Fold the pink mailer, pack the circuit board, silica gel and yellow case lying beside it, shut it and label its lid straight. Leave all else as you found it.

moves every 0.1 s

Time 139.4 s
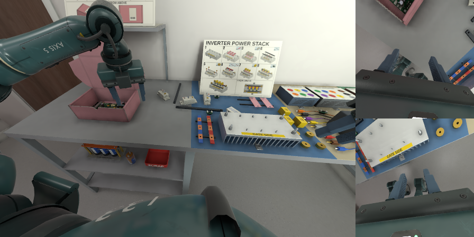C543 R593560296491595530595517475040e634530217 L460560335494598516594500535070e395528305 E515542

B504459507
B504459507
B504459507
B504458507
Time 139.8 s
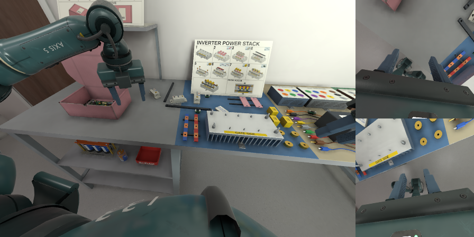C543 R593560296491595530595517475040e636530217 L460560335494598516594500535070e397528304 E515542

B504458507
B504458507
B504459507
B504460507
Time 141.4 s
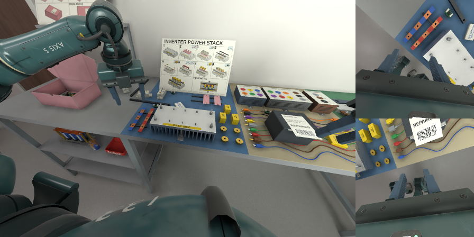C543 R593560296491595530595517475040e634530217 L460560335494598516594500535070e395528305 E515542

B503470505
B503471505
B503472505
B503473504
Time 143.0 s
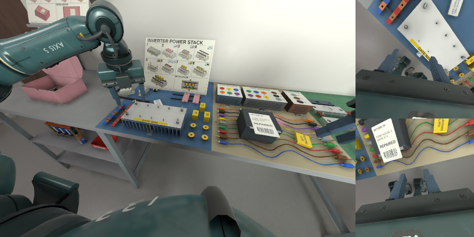C543 R593560296491595530595517475040e634530217 L460560335494598516594500535070e395528305 E515542

B501494501
B501496501
B500497501
hold
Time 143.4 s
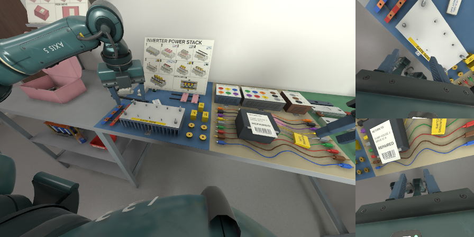C543 R593560296491595530595517475040e634530217 L460560335494598516594500535070e395528305 E515542

hold
hold
hold
E489500
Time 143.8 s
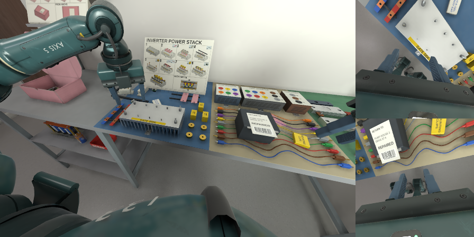C543 R593560296491595530595517475040e634530217 L460560335494598516594500535070e395528305 E515542

E467500
E445500
E439500
E455500
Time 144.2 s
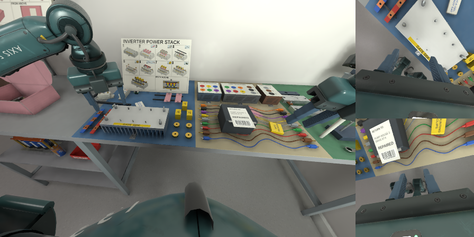C543 R583560308487595528598517489040e634530236 L445560328492598515588500548070e386528289 E507542

hold
hold
hold
hold
hold
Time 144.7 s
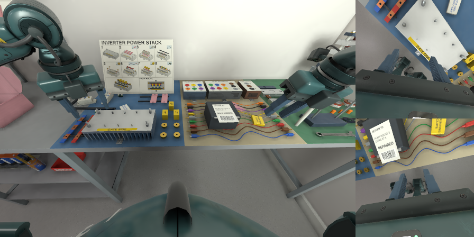C543 R572560317484595526599517501040e632530252 L434560321490598514582500558070e379528275 E500542

hold
R508508512498503498506 L499502527499499500500
R516516524496506497512 L497504553498498499497
R520521531495507497500 L497508563498497499500
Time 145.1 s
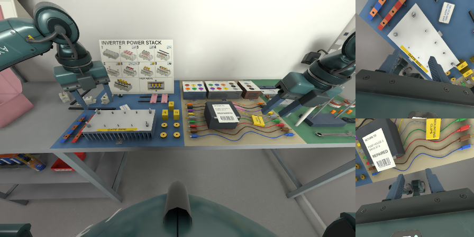C543 R577565324488596523599514495052e631529254 L433561335491599511580500559067e383528280 E500542

R520519530495506496509 L497509558499497499500
R519517529496506496500 L497511552499497499500
R519518530496507496506 L498515549499497499500
R520519529496507496500 L499519545
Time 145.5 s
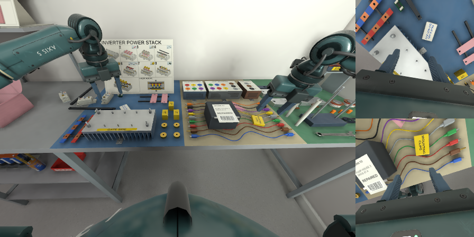C543 R584572335494598518599509486065e628528263 L432566355493599508578501563067e394530291 E500542

R520519529496507495506e489494521 L499524541501500500497
R519519529496507495500 L499531537501500501497
R517515527497506496500 L499534531
R511510517498504497500 L500523519
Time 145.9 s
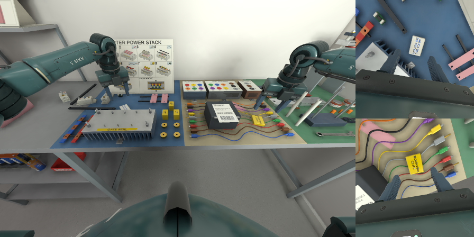C543 R592579347502599512597501476071e623526273 L432578370492599508578501563064e404534299 E500542

hold
hold
R500500499
hold
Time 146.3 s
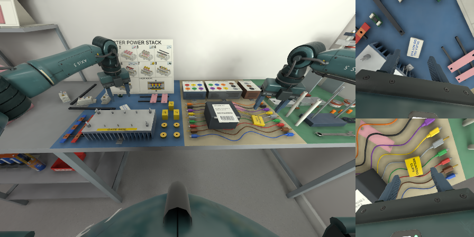C543 R593580349503599512597500475071e622526274 L432580372492599509578501563064e405535300 E500542

hold
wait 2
R499517500500500500494 L502517501500501500495
R498533499500500500492 L503534501500502500493
R498535499 L503538501500502500500
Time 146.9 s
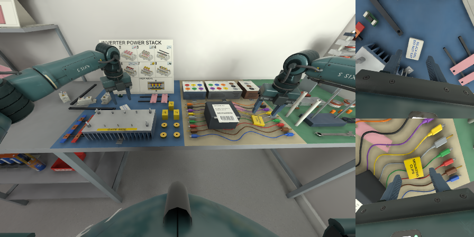C543 R593587349503599511597500475063e622528274 L432587372492599509578501562057e404538300 E500542

R499525500 L501528500
R500517500 L500518500
R500512500 L500512500e499502500
R500506500 L500506500
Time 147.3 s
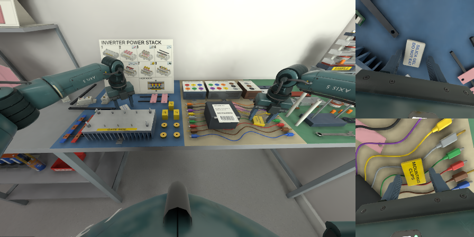C543 R592596349503599512597500475063e622531275 L433597372492599509579500562057e404542300 E500542

hold
L500500500
R500500500500500500477 L500500500500500500477
hold
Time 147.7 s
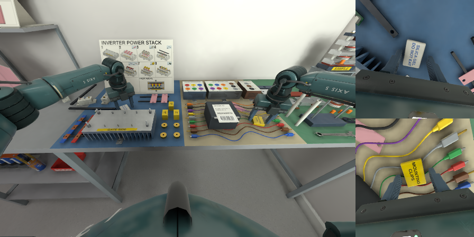C543 R592596349503599512597500475061e622532275 L433597372492599509579500562054e404542300 E500542

hold
hold
hold
hold
R500500500500500500494 L500500500500500500494
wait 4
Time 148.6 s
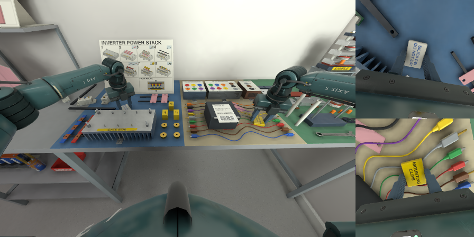C543 R592596349503599512597500475044e622532275 L433597372492599509579500562039e404542300 E500542

R500493500 L500492500
R500484500 L500482500
R500469500 L500466500
R500456499e499484496 L500455499
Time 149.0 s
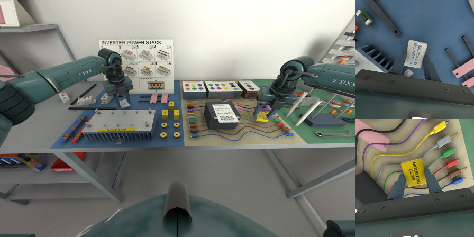C543 R592587349503599512597500475044e623530274 L433587372492599510579500561039e404539300 E500542

R500449494 L501449494
R499450488500499500500 L501451488500501500500
R494466486500496500500 L504466481500508500500
R487482486500493500500 L507482475499517500500
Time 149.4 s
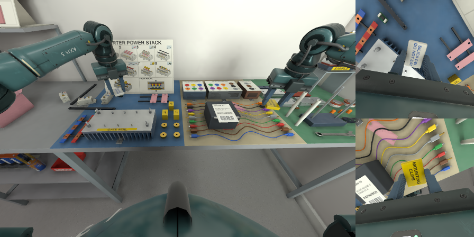C543 R591569344503599512598500478044e623524271 L434569366493599511584500555039e402530298 E500542

R476490484499492500500 L509492468499522500500
R465492482499492500500 L512493461499522499500
R454493480500491500500e495492505 L515494453499522499500
R446495479500491501500e491488509 L518496447499522500500
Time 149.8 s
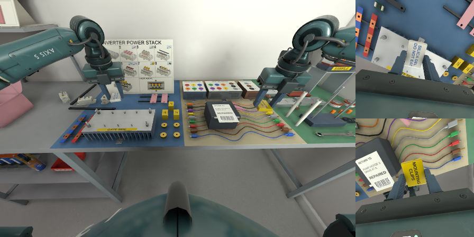C543 R575566336502599512600500491044e622522271 L439566348497599513597500524039e392530290 E500542

R436497477500491501500e484485517 L520498439499522500500
R433499477500492500500e479485522 L520499437498521500500
R456499485500495500500 L513500458498513499500
R484500495 L506500485499505499500
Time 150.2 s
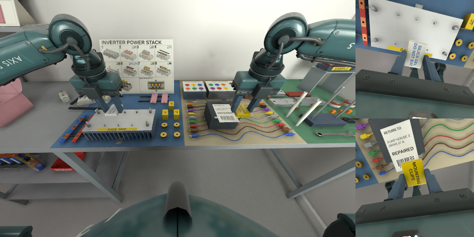C543 R553565328501599513600499500044e615516279 L446565328500599513600500501039e385531283 E500542

L502500499
hold
hold
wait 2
B500501500
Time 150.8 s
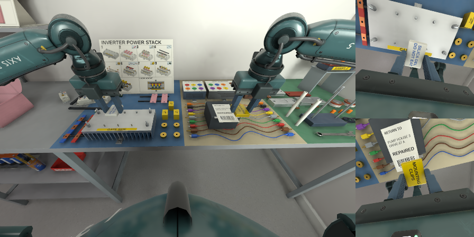C543 R553565328500599512600500500044e615516279 L446565328500599512600500500039e385531283 E500542

B500503500
B500505500
B500507500
B500508500
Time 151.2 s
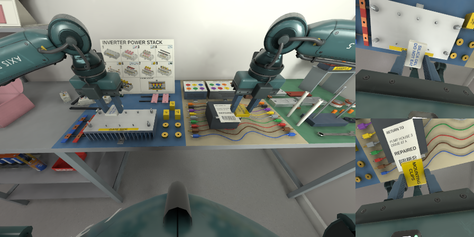C543 R553565328500599512600500500044e615516279 L446565328500599512600500500039e385531283 E500542

B501510500
B501512500
B500513500
B500514500
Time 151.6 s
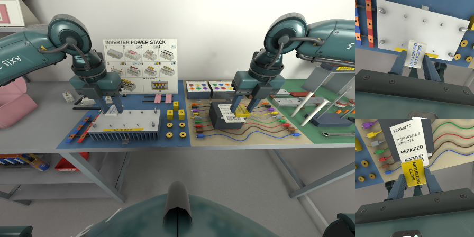C543 R553566328500599512600500500044e615516279 L446565328500599512600500500039e385531283 E500542

B501516500
B501518500
B501519501
B500520501
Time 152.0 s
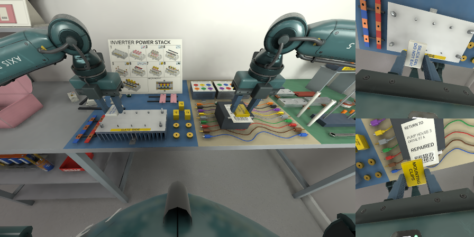C543 R553565328500599512600500500044e615516279 L446565328500599512600500500039e385531283 E500542

B501522500
B501524500
B501525500
B501526500
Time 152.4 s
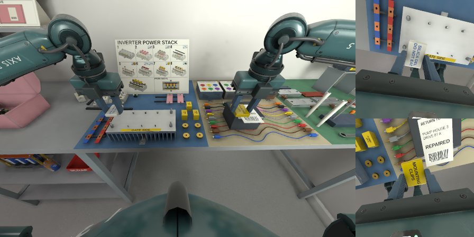C543 R553566328500599512600500500044e614516279 L446565328500599512600500500039e383531283 E500542

B501527500
B501529500
B501530501
B501531501
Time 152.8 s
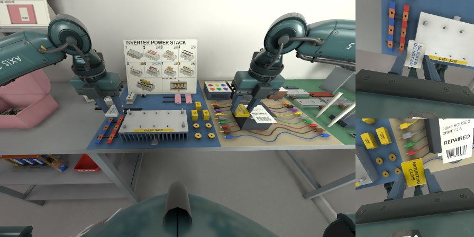C543 R553565328500599512600500500044e615516279 L446565328500599512600500500039e385531283 E500542

B501532500
B501533500
B501534500
B501535500
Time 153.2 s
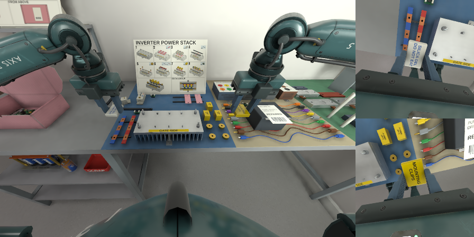C543 R553565328500599512600500500044e615516279 L446565328500599512600500500039e385531283 E500542

B501536500
B501537501
B501537501
B502538500
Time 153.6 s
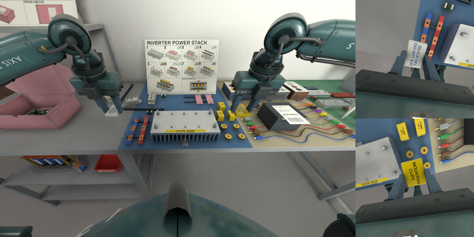C543 R553565328500599512600500500044e615516279 L446565328500599512600500500039e385531283 E500542

B502539500
B501540500
B501540501
B501540501
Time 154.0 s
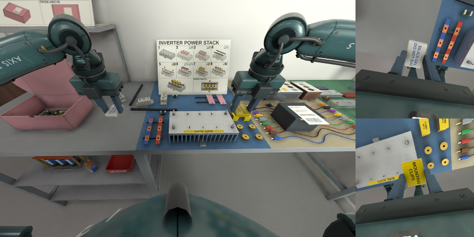C543 R553565328500599512600500500044e615516279 L446565328500599512600500500039e385531283 E500542

B502540500
B502541500
B502542500
B501542501
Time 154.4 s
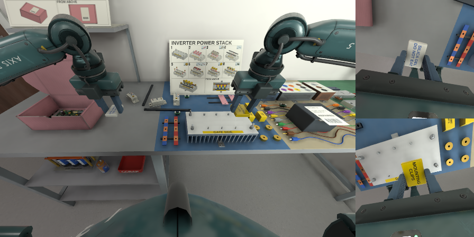C543 R553565328500599512600500500044e615516279 L446565328500599512600500500039e385531283 E500542

B501542501
B501542500
B502541500
B502541500
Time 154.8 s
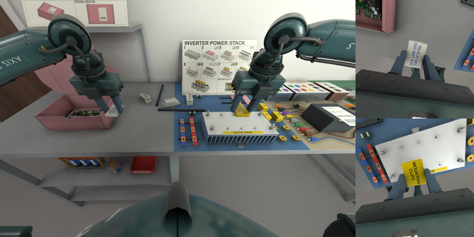C543 R553565328500599512600500500044e615516279 L446565328500599512600500500039e385531283 E500542

B501542501
B501542501
B501541500
B502541500
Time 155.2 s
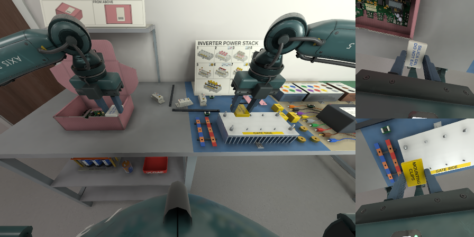C543 R553565328500599512600500500044e615516279 L446565328500599512600500500039e385531283 E500542

B502540500
B501540501
B501539501
B501539500
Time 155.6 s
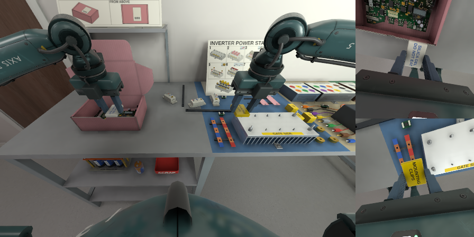C543 R553565328500599512600500500044e615516279 L446565328500599512600500500039e385531283 E500542

B502538500
B501537500
B501536501
B501535500
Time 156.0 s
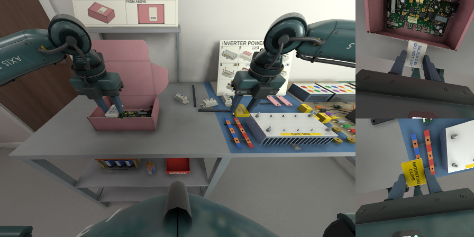C543 R553565328500599512600500500044e615516279 L446565328500599512600500500039e385531283 E500542

B502535500
R500500500 B501534500
B501533501
B501532501
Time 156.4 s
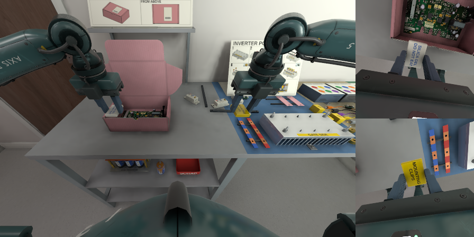C543 R553565328500599512600500500044e615516279 L446565328500599512600500500039e385531283 E500542

B501531500
B501529500
B501528500
B501527500
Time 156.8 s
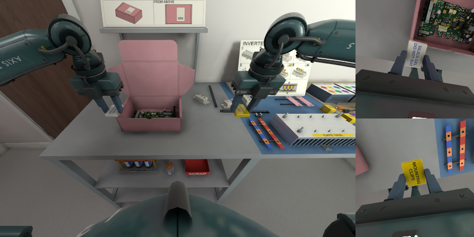C543 R553565328500599512600500500044e615516279 L446565328500599512600500500039e385531283 E500542

B501526500
B501524501
B501523501
B501522500
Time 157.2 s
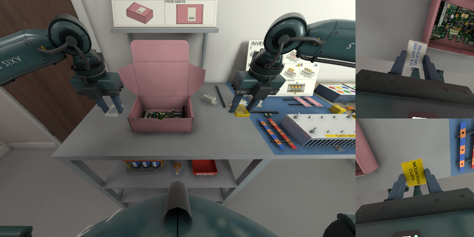C543 R553565328500599512600500500044e615516279 L446565328500599512600500500039e385531283 E500542

B501521500
B500519500
B500517500
B501515500
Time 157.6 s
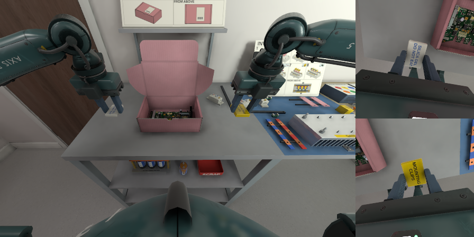C543 R553565328500599512600500500044e615516279 L446565328500599512600500500039e385531283 E500542

B501514500
B500513500
B500511500
B500509500
